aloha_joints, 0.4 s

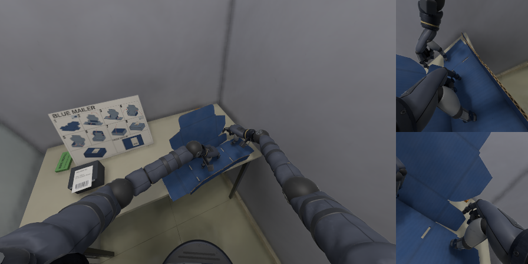R joints 44 13 -26 38 86 -40 -68, 716 -148 46, 25 31 -92, 72 58 38, 50, tips 15 3 125, 15 91 125, 6 44 74, -10 40 66, -22 39 60. L joints 39 10 -60 72 37 -49 -6, 556 -45 15, 6 3 -100, -59 80 -1, 65, tips 18 9 123, 16 -99 125, 6 -44 75, -10 -40 66, -21 -39 60. Torso joints 772. Base. Camera 129 5 704, 69 4 -73, 5 -100 0
[0.673, 0.176, -1.043, 1.251, 0.645, -0.856, -0.100, 0.68, 0.018, 0.009, 0.123, 0.016, -0.099, 0.125, 0.006, -0.044, 0.075, -0.010, -0.040, 0.066, -0.021, -0.039, 0.060, 0.760, 0.236, -0.454, 0.655, 1.499, -0.691, -1.184, 0.52, 0.015, 0.003, 0.125, 0.015, 0.091, 0.125, 0.006, 0.044, 0.074, -0.010, 0.040, 0.066, -0.022, 0.039, 0.060, 0.772, 0.000, 0.000, 0.000]

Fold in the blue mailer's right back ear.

[0.669, 0.173, -1.046, 1.231, 0.646, -0.845, -0.107, 0.52, 0.019, 0.007, 0.123, 0.016, -0.093, 0.126, 0.006, -0.044, 0.075, -0.010, -0.040, 0.066, -0.021, -0.039, 0.060, 0.674, 0.342, -0.531, 0.880, 1.364, -0.699, -0.946, 0.52, 0.015, 0.003, 0.125, 0.015, 0.091, 0.125, 0.006, 0.044, 0.074, -0.010, 0.040, 0.066, -0.021, 0.039, 0.060, 0.772, 0.000, 0.000, 0.000]
